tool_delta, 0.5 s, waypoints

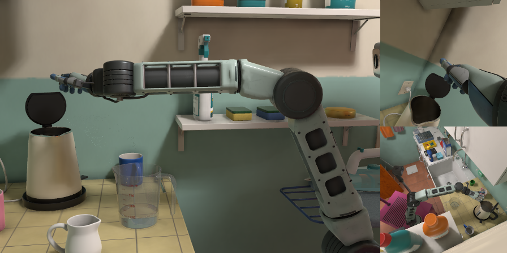R -337 148 1086, -63 71 29, -40 -63 66, 0, tips 54 80 67, 19 67 88, 4 71 93, -11 66 89, -27 58 76. Camera 461, 0 20 98, 100 -1 0

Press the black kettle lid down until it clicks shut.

R527534544508481476500t500500500i501500500m500500500r500500500l499499500
